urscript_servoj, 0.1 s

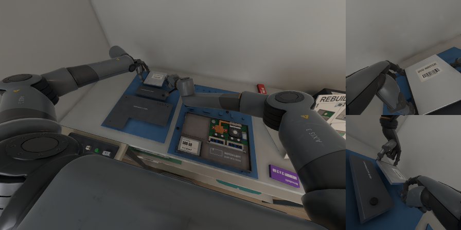R joints 77 20 -99 75 14 -31 91, 643 177 39, 27 20 -94, 77 55 33, 0, tips 35 77 94, 30 110 120, 6 40 65, -13 38 60. L joints 47 72 -58 87 69 -40 42, 683 370 60, 1 -20 -98, -99 -11 1, 55, tips 17 2 123, 28 -95 125, 6 -44 75, -13 -40 67. Torso joints 635. Base. Head 15 57. Camera 118 19 557, 53 15 -84, 27 -96 0
servoj([1.3444, 0.3566, -1.7224, 1.3051, 0.2368, -0.5379, 1.5856]) # right
rq_move(255) # right
set_thumb([0.035, 0.077, 0.094]) # right
set_index([0.030, 0.110, 0.120]) # right
set_middle([0.006, 0.040, 0.065]) # right
set_ring([-0.013, 0.038, 0.060]) # right
servoj([0.8184, 1.2534, -1.0139, 1.5136, 1.1995, -0.7020, 0.7305]) # left
rq_move(109) # left
set_thumb([0.017, 0.002, 0.123]) # left
set_index([0.028, -0.095, 0.125]) # left
set_middle([0.006, -0.044, 0.075]) # left
set_ring([-0.013, -0.040, 0.067]) # left
set_torso([0.635])
set_base([0.000, 0.000, 0.0000])
set_head([0.2697, 0.9899])

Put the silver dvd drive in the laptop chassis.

servoj([1.3420, 0.4048, -1.7218, 1.3819, 0.2155, -0.5447, 1.5856]) # right
set_thumb([0.035, 0.078, 0.095]) # right
set_index([0.030, 0.120, 0.116]) # right
set_middle([0.006, 0.040, 0.066]) # right
set_ring([-0.013, 0.038, 0.059]) # right
servoj([0.8059, 1.2751, -1.0207, 1.5873, 1.1571, -0.6984, 0.8018]) # left
set_thumb([0.021, 0.002, 0.123]) # left
set_index([0.028, -0.094, 0.125]) # left
set_torso([0.634])
set_base([0.000, 0.000, -0.0001])
set_head([0.2724, 0.9899])
